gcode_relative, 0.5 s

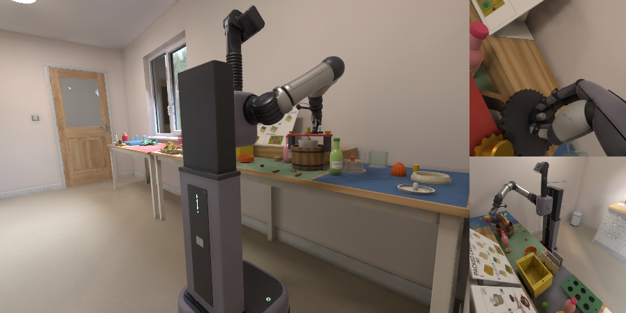R 581 -84 951, 0 1 -100, 96 29 0, 16, tips 12 20 105, 20 50 106, 5 48 105, -9 36 47. Base. Camera -608 -688 998, 68 72 -15, 73 -69 -3

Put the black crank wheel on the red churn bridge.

G91 G1 X-0.1 Y0.8 Z-0.9 A0.0 B0.0 C0.0 S29.9
M100 (thumb) -1.9 -23.3 3.4
M100 (index) 1.3 19.7 2.5
M100 (middle) 0.0 13.9 2.2
M100 (ring) 0.0 -0.5 2.0
